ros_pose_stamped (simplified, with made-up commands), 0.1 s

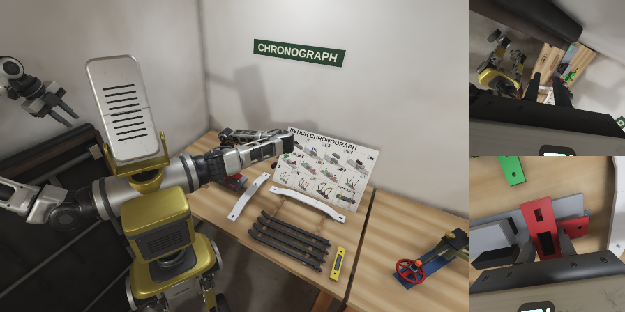R 316 -382 78, 1 -1 -100, -86 -51 0, 40. L 330 181 503, 15 -38 -91, 64 -66 38, 26. Base. Camera -547 -17 886, 72 -34 -61, -43 -90 -1
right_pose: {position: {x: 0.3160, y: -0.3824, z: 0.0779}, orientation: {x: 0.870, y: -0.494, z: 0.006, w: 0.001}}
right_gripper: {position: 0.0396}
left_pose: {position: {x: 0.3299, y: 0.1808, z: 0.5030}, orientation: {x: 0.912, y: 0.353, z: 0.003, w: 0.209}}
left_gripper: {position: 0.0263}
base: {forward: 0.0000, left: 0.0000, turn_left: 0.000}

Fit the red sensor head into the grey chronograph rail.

right_pose: {position: {x: 0.3157, y: -0.3819, z: 0.0699}, orientation: {x: 0.870, y: -0.494, z: 0.006, w: 0.001}}
right_gripper: {position: 0.0298}
left_pose: {position: {x: 0.3298, y: 0.1808, z: 0.5029}, orientation: {x: 0.912, y: 0.353, z: 0.003, w: 0.210}}
base: {forward: 0.0000, left: 0.0001, turn_left: 0.000}
